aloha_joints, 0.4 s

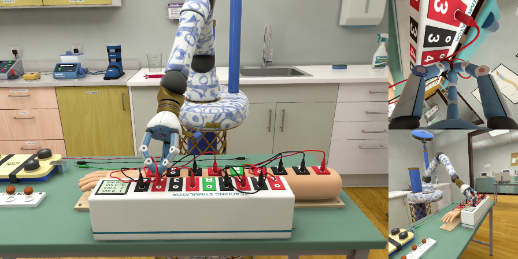R joints 0 43 -15 101 -30 -14 37, 716 -121 967, 75 -13 -65, 64 -12 76, 6, tips 0 -17 147, 10 2 142, -6 1 141. Torso joints 580. Base. Camera 1356 -24 1297, -94 -1 -34, -1 100 -2
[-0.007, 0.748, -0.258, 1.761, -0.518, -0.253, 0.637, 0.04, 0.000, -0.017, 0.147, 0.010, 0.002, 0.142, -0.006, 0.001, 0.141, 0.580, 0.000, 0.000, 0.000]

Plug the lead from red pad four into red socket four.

[-0.016, 0.754, -0.265, 1.763, -0.509, -0.256, 0.635, 0.00, 0.000, -0.020, 0.147, -0.001, 0.001, 0.137, 0.006, -0.002, 0.133, 0.580, 0.000, 0.000, 0.000]
